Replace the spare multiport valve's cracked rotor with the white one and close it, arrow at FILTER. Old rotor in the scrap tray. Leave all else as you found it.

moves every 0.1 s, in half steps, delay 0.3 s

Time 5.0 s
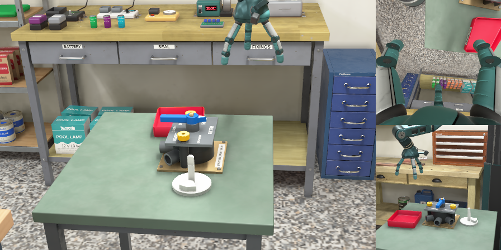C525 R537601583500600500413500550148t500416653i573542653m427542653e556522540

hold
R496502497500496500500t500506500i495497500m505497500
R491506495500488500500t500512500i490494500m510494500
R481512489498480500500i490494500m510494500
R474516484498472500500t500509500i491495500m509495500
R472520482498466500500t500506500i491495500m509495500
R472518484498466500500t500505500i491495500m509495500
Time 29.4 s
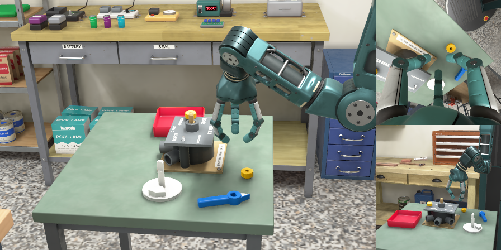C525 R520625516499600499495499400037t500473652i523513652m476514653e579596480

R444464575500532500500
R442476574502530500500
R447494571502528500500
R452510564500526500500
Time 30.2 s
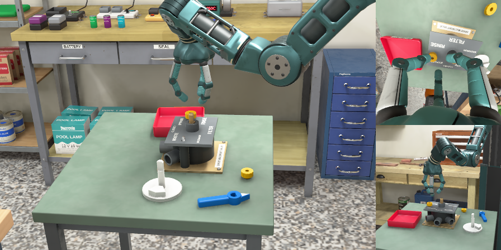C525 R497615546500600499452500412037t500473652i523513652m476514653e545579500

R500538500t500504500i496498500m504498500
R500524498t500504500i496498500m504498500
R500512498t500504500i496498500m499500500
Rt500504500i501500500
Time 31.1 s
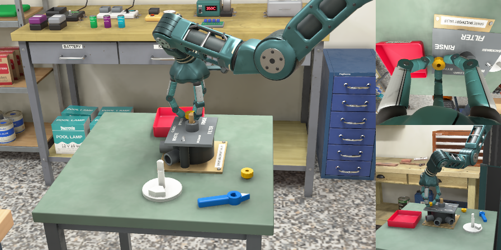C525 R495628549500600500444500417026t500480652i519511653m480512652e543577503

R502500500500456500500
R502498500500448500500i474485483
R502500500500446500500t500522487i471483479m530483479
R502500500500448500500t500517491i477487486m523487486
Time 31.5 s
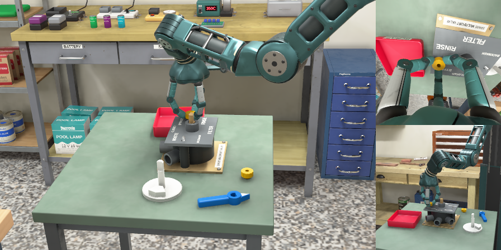C525 R495628549500600500455500411021t500482651i516509651m483510651e545578502

R502500500500454500500t500505498i493496497m507496497
R502500500500462500500t500499500i501500500m499500500
R502500500500478500500t500498500i501501500
Rt500498500i501501500m499501500
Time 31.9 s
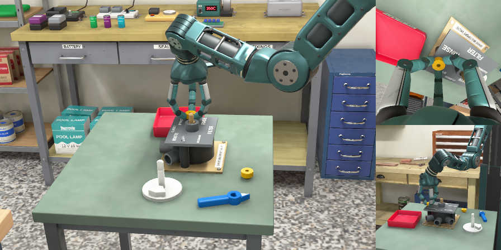C525 R495628549500600500493500400021t500482651i516509652m483510652e550583499

Rt500498500i502501500m499501500
Rt500495500i505503500m497502500
Rm496502500
R495498505t500496501
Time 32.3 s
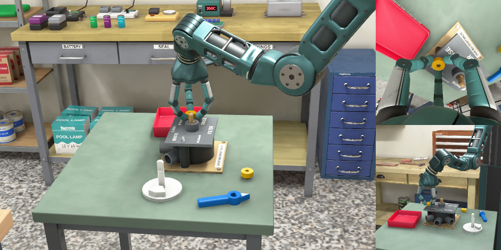C525 R495628549500600500511500401026t500479651i518510652m480511652e553584499

R489498517
R484498526t500498501
R484500528
R494498525
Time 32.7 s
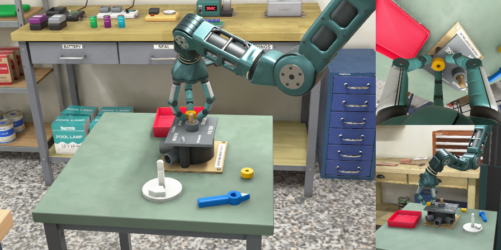C525 R495628549500600500510500401035t500475652i522513652m477513652e552584499

R522498515
R535500497i498499500
R523500471
R516500462
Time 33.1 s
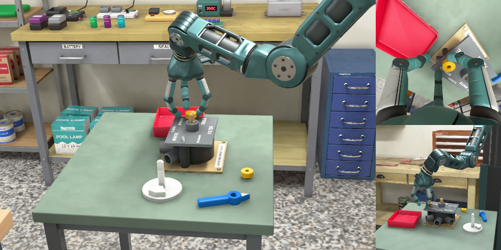C525 R493628555500600500510500401039t500473652i525514653m476514652e549581503

R533502467m504498499
R537502471m506496499
R515502466m508495498
R486502472m508496498
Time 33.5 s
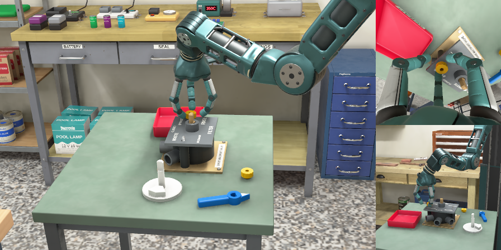C525 R497627551499600500510500401041t500473652i523513653m471517653e554585499

R466502497m502499500
R458500508m499501500
R453500489
R458502484t500503499m498501500
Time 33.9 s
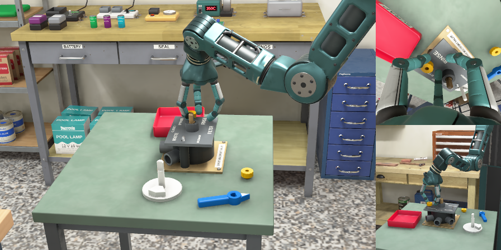C525 R500627545499600500510500401036t500473653i523513653m478513652e557587496

R465502505
R482498526t500505499
R514498530t500501500
R527500534
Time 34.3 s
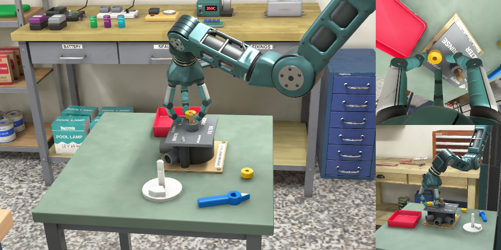C525 R491628545500600500510500401039t500470653i523513653m477513652e551584497

R513500546t500499500
R507500546
R522500528i494497498
R532500501
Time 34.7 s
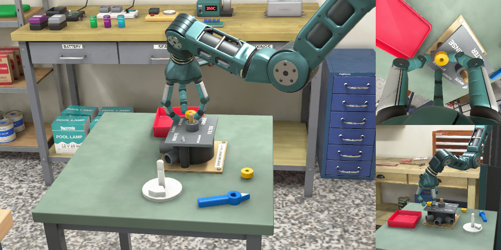C525 R492628549500600500510500401040t500474652i527516654m476514652e550582500

R521500471i499500499
R516498460i501500500
R535502467
R536502473m506497499
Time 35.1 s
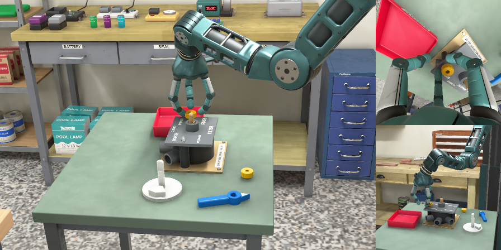C525 R496628555500600500510500401037t500473652i523513652m476514652e552583502

R513502466m508495498
R484502471m508496498
R466500497m502499499
R458500508m499500500
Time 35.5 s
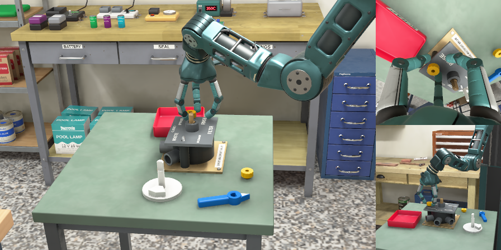C525 R501627548499600500510500401041t500473652i523513652m472516653e557587497

R453500489m498501501
R458500484
R465500505t500505499
R484500526t500505499
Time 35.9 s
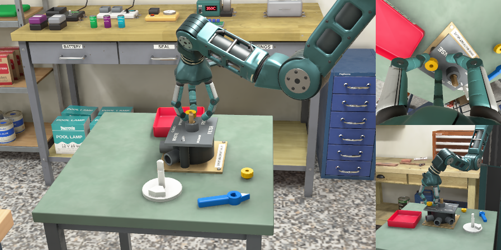C525 R496628546500600500510500400038t500470653i523513652m478513652e554585497

R514500530t500501500
R527500534
R513500548
R507500546i496498499
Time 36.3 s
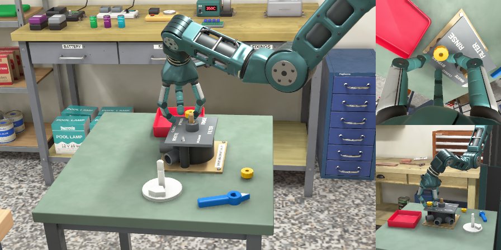C525 R489628546500600500510500401037t500473652i523513652m477514653e548581499

R522500528i494497499
R533500499
R521500471i499500500
R516498460
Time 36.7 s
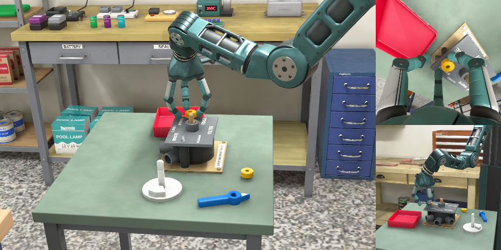C525 R493628555500600500510500401039t500473652i526515653m477514653e549581502

R535502467
R536502473m506497498
R513502466m508495497
R484500471m507496497
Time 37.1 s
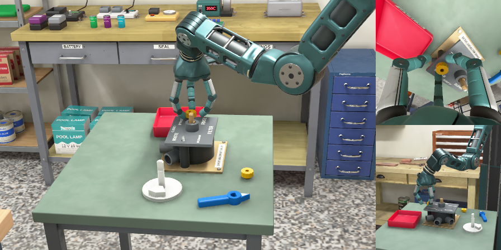C525 R497627551499600500510500401040t500473653i523513652m472516654e554585499

R466500497m501499500
R458502508
R453500489m498501501
R458500484
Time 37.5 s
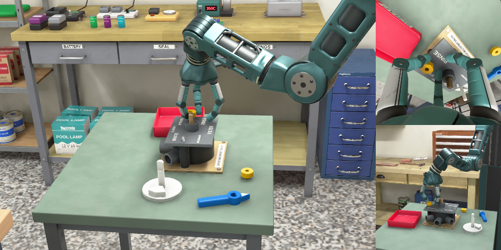C525 R500627545500600500510500401036t500473653i523513652m478513652e557587496

R465502505t500505498
R484500526t500505498
R516498531t500501500
R535496523
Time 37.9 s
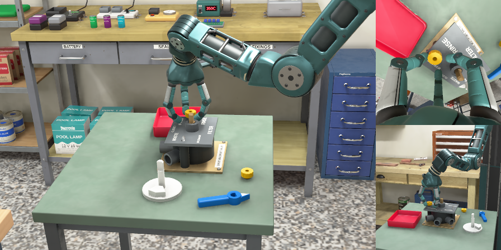C525 R491628545500600500510500401039t500470653i523513652m477513652e551584497

R532492513
R520494501t500499500
hold
Rt500505500i496498500m504498500
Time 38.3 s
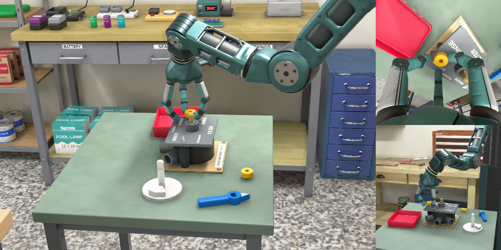C525 R492627549500600500510500401038t500474652i525515653m476514652e550583499

R498500498t500505500
R500502500t500505500i496498500m504498500
Rt500505500i496497500m504498500
R500502500t500505500i496497500m504498500
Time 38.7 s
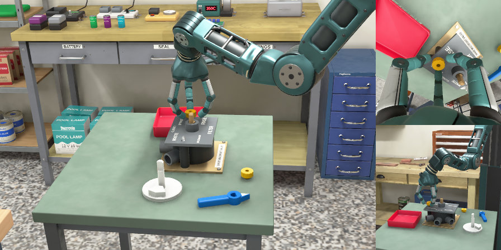C525 R495627549500600500510500401036t500474652i523513652m477513652e552584499

Rt500505500i496497500m501500500
Rt500500499i495497500
R500502500t500505498i493496497m507496497
Rt500510495i488493493m514492493
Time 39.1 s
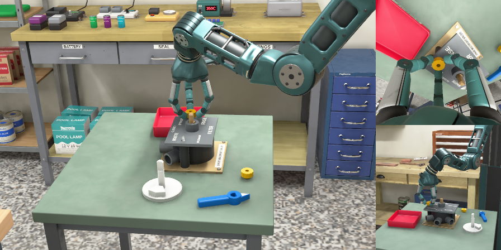C525 R495627549500600500510500401025t500480653i518510653m481511653e552584499

R500500500t500512495i487493492m515491493
R500496500
R500494500
hold
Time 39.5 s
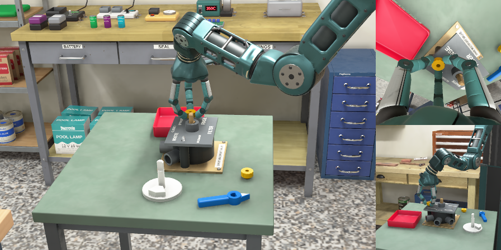C525 R495627549500600500510500401023t500481652i516509653m481511652e552584499

hold
hold
R500486500
R504474503500502500500
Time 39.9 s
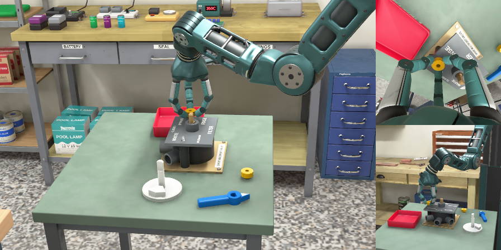C525 R495626549500600500510500401022t500482652i516509652m482510652e552584499

R519474509500506500500
R536484518500510500500
R558500531500514500500
R573514539500518500500
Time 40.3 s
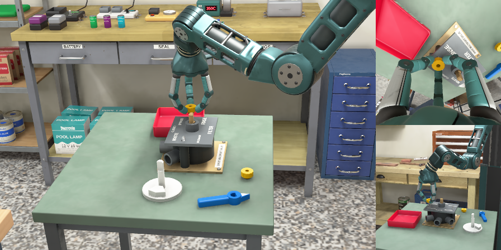C525 R495623549500600500510500400022t500482652i516509652m482510652e552584499

R581528542500520500500
R579540540500520500500
R571556537500520500500
R562566532500520500500
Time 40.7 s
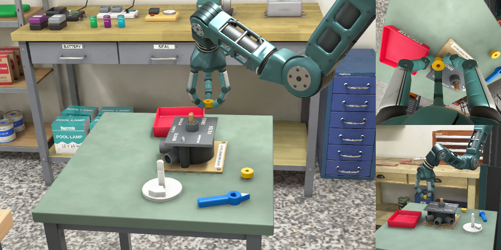C525 R509624556499600500498500400022t500482652i516509652m482510652e558586501

R545570523500518498500t500511495i487493493m514491493
R528568514500516498500t500513494i485491492m516490491
R513554506500512500500t500514493i483490490m518488490
R504536503502506500500t500511495i487492493m514491493
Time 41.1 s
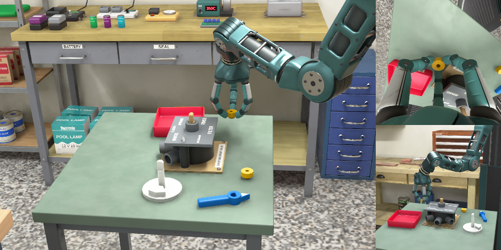C525 R524636564499600499482499402022t500482652i516509652m482510652e566589501

R500520500t500504499i495497498m505497498
Rt500499500i501500500m499500500
R500502498t500498500i501501500m499501500
Rt500498500i502501500m498501500
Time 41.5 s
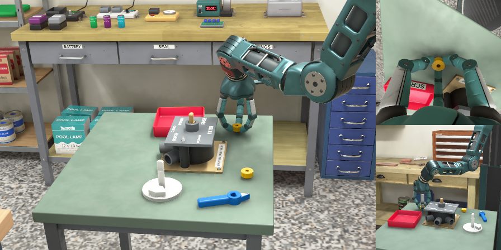C525 R526646565500600500476500403022t500482652i516509652m482510652e568590501

Rt500498500i502501500m498501500
Rt500494500i505503500m495503500
Rm496502500
R500498500t500498500i502501500m499500500
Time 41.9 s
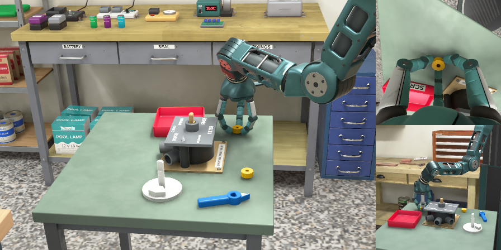C525 R526647565500600500476500403027t500479652i518511652m480512652e568590500

R500484500t500495500i505503500m497502500
R498464500500498500500t500495500
R493440493500490500500
R486424486500482500500
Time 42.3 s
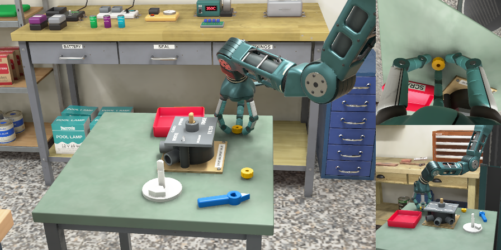C525 R526647565500600500476500403035t500474652i522513652m477514653e568590500

R474418472498480500500
R462420460498478500500
R451430450500476500500
R446440443500476500500
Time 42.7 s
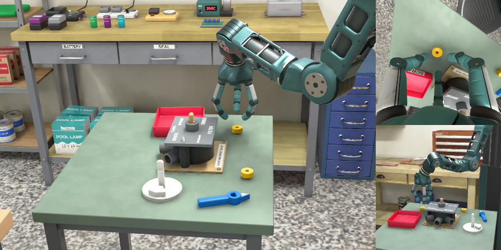C525 R524633563499600500484500401044t500469653i526515652m474515653e568590500

R440450438498478500500
R437458434498478500500
R435470434500478500500
R439482436500478500500
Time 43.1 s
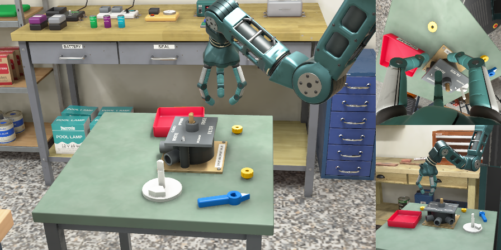C525 R513618552499600500502500400044t500469653i526515652m474515653e563589498

R449500446498482500500
R463518462498488500500
R481534481500492502500
R493544493t500503500i498499500m503499500
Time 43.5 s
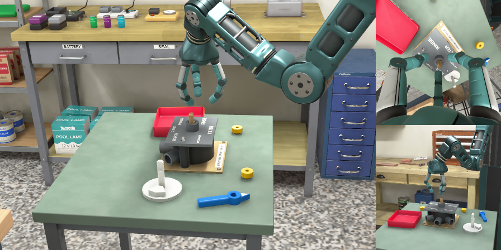C525 R500613537500600500519500402044t500469653i526515652m474515653e556587495

R500548498500498500500t500505500i496498500m505497500
R502548500t500505500
R500538500t500505500i496498500m505497500
R500524500t500505500i496498500m505497500
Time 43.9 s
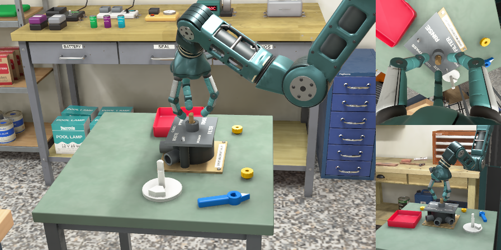C525 R496621533500600500523500403042t500471652i526515652m475515653e556588492

Rt500505500i496498500m501500500
Rt500501500i496498500
R502502500t500499500i496497500
Rt500505498i495497498m507496497
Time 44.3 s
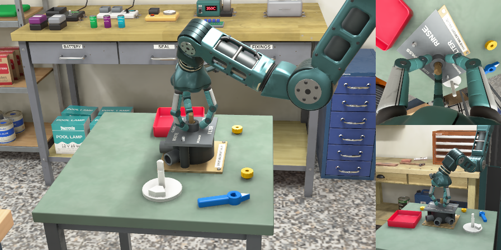C525 R496627533500600500524500403031t500476653i521512652m479512653e558589491

R500500500t500515494i485492492m518489491
R500494500t500519491i480489488m524486487
R500488500t500518492
R498480502t500519491i480488488m523486487
R500476500t500520490i477487486m526485485
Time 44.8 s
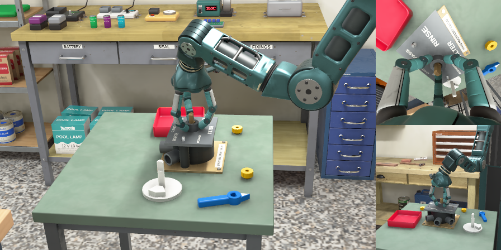C525 R496628533500600500524500403028t500478652i518510652m479512652e558589491

R500476500t500523488i475485483m528483482
R500480500i473485482m529483481
Rm529482481
R500494500t500521489i477487485m526484484
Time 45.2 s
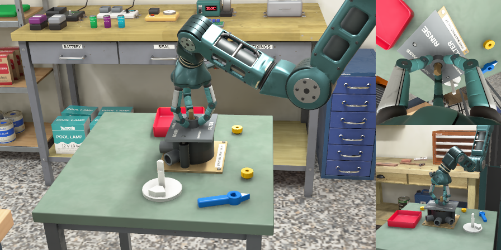C525 R496625533500600500524500403027t500479652i518510652m480512652e557588491

R500496500t500522489i475486484m528483483
Rt500524488i474485483m529482482
Rm529482481
R500498498
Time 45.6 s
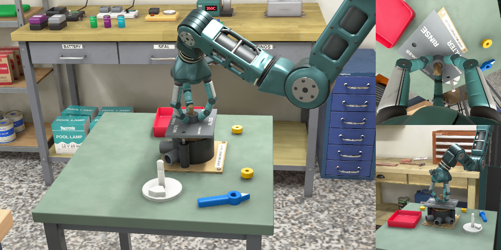C525 R496622533500600500524500403026t500479652i518510652m480512652e557588491

R499498492
R501498494
R502500510
R502500514
R499498494m529482481
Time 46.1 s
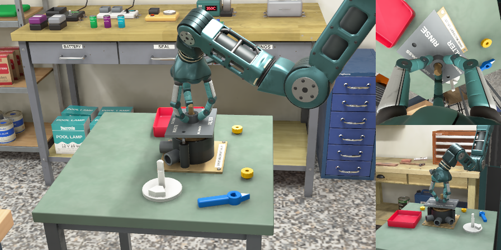C525 R496622533500600500524500403026t500479652i518510652m480512652e557588491

R498498484t500523488m529482481
R502498502m529482481
R502498514m529482481
R499498496m529482481
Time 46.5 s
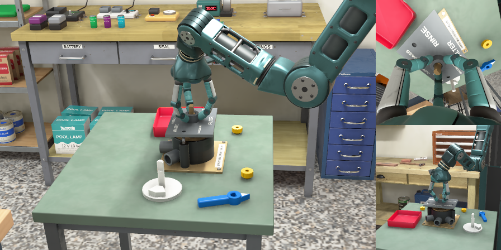C525 R496622533500600500524500403026t500479652i518510652m480512652e557588491

R498498486m529482481
R501498504m528482481
R504498515m528482481
R501498496m528482481
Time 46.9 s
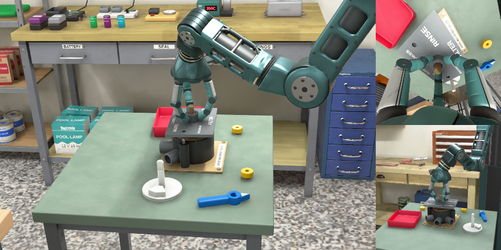C525 R496622533500600500524500403026t500479652i518510652m480512652e557588491

R498498484m528481481
R501498504m528481481
R502498514m528481481
R499498496m528481481
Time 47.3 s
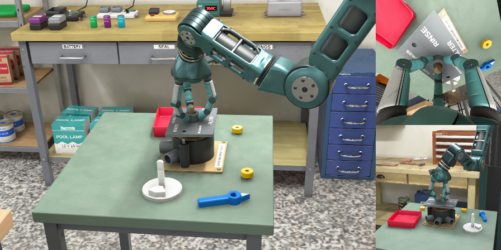C525 R496622534500600500524500403026t500479652i518510652m480512652e557588491

R498500486m528481481
R501500504m528481481
R502498514m528481481
R499498496m528481481
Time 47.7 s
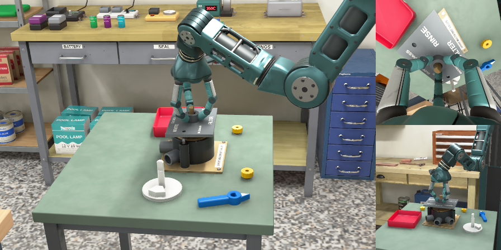C525 R496622533500600500524500403026t500479652i518510652m480512652e557588491

R498498484m528481481
R502498502m528481481
R504498515m528481481
R501498496m528481481
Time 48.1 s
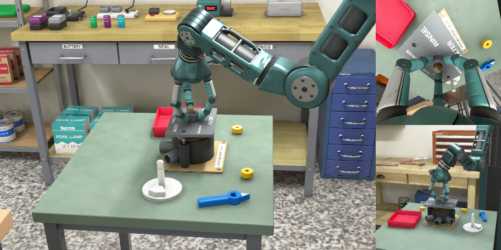C525 R496622533500600500524500403026t500479652i518510652m480512652e557588491

R498498486m528481481
R501498504m528481481
R502498514m528481481
R499498496m528481481
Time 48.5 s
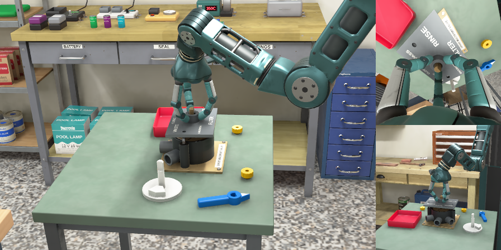C525 R496622533500600500524500403026t500479652i518510652m480512652e557588491

R498498486m528481481
R501498504m528481481
R502498514m528481481
R499498496m528480481
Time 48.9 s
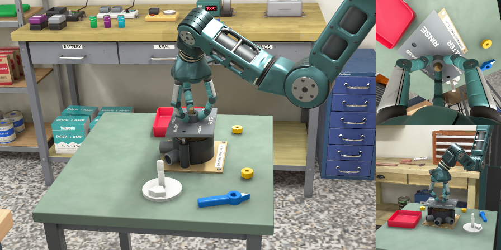C525 R496622533500600500524500403026t500479652i518510652m480512652e557588491

R498498486m528480481
R501498504m528480481
R504498515m528480481
R501498496m528480481
